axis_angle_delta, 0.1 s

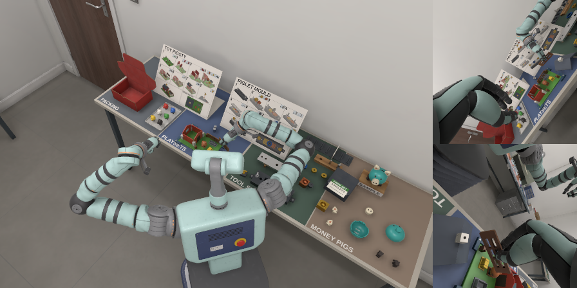R 499 -144 125, 30 21 -93, -39 92 9, 0, tips 12 34 104, 16 45 105, 3 45 106. L 397 199 333, 42 -5 -91, -58 76 -31, 14, tips 13 -26 105, 18 -52 105, 3 -52 105. Base. Camera -437 173 1420, 58 -17 -80, -26 -97 2

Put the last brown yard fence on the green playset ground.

right position: 1.6 3.1 -1.3; rotation: 0.04 -0.10 0.99 6.0; thumb: 0.0 1.7 -0.7; index: 0.0 -1.2 -0.5; middle: 0.1 -0.6 -0.3
left position: 0.1 0.1 -0.1; rotation: -0.26 0.96 -0.13 0.1; thumb: 0.0 0.0 0.0; index: 0.0 0.0 0.0; middle: 0.0 0.0 0.0
base: 0.0 0.0 0.0
